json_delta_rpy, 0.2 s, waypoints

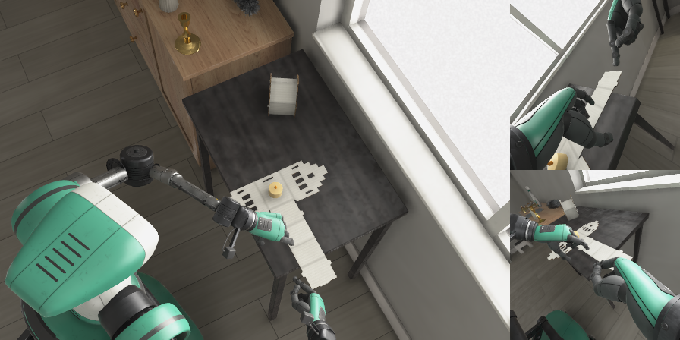R 425 -311 878, -32 69 -64, 95 28 -17, 0, tips 33 78 94, 28 106 124, 5 40 64, -10 38 59, -22 37 56. L 515 -161 846, 17 -7 -98, -63 76 -16, 44, tips 24 -9 125, 16 -94 125, 6 -43 79, -10 -39 68, -21 -39 60. Base. Camera 116 -503 2450, 28 31 -91, 76 -65 2

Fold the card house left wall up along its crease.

{"right": {"position": {"x": 0.4, "y": -0.3, "z": -0.1}, "rotation": {"roll": -0.2, "pitch": -0.2, "yaw": -0.4}, "thumb": {"thumb_x": -0.1, "thumb_y": -0.4, "thumb_z": -0.3}, "index": {"index_x": 0.5, "index_y": 4.3, "index_z": -2.5}, "middle": {"middle_x": 0.0, "middle_y": 0.0, "middle_z": -0.2}, "ring": {"ring_x": 0.0, "ring_y": -0.6, "ring_z": 0.8}, "little": {"little_x": 0.0, "little_y": -0.2, "little_z": 0.0}}, "left": {"position": {"x": -0.2, "y": 0.5, "z": 0.0}, "rotation": {"roll": -0.4, "pitch": -0.1, "yaw": -0.1}, "grip": 0.31, "thumb": {"thumb_x": 32.1, "thumb_y": -94.7, "thumb_z": -51.7}, "index": {"index_x": 11.4, "index_y": -49.4, "index_z": -27.5}, "middle": {"middle_x": -1.8, "middle_y": -109.7, "middle_z": 24.1}, "ring": {"ring_x": -7.8, "ring_y": -101.9, "ring_z": 34.3}, "little": {"little_x": -18.5, "little_y": -83.0, "little_z": 26.5}}, "base": {"forward": 0.7, "left": 0.4, "turn_left": 0.0}}
